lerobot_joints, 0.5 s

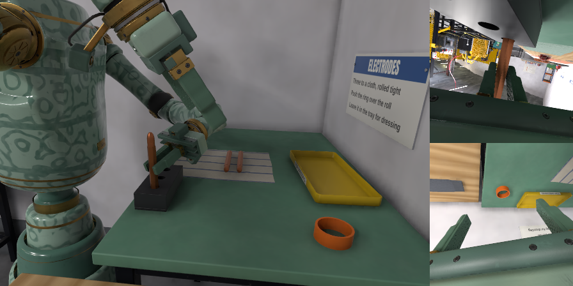R joints -28 85 54 121 115 -86 -143, 448 -412 1115, 55 17 -82, -29 96 0, 110. L joints 56 -8 -63 65 130 -86 -51, 345 -220 949, -58 -74 -35, 79 -61 -1, 18. Torso joints 328. Base. Camera 457 -791 1184, 3 95 -30, 100 -2 3
{"right_j1.pos": -28.0, "right_j2.pos": 85.4, "right_j3.pos": 53.5, "right_j4.pos": 121.0, "right_j5.pos": 114.7, "right_j6.pos": -86.4, "right_j7.pos": -143.2, "right_grip.pos": 100, "left_j1.pos": 55.6, "left_j2.pos": -8.0, "left_j3.pos": -62.6, "left_j4.pos": 65.2, "left_j5.pos": 129.8, "left_j6.pos": -86.1, "left_j7.pos": -50.7, "left_grip.pos": 16, "t1.pos": 327.6, "forward.pos": 0.0, "left.pos": 0.0, "turn_left.pos": 0.0}

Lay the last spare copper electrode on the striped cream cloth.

{"right_j1.pos": -28.0, "right_j2.pos": 85.6, "right_j3.pos": 53.5, "right_j4.pos": 121.0, "right_j5.pos": 114.6, "right_j6.pos": -86.4, "right_j7.pos": -143.0, "right_grip.pos": 100, "left_j1.pos": 64.3, "left_j2.pos": -2.9, "left_j3.pos": -62.3, "left_j4.pos": 74.7, "left_j5.pos": 131.6, "left_j6.pos": -87.5, "left_j7.pos": -37.0, "left_grip.pos": 1, "t1.pos": 327.7, "forward.pos": 0.0, "left.pos": -0.1, "turn_left.pos": 0.0}
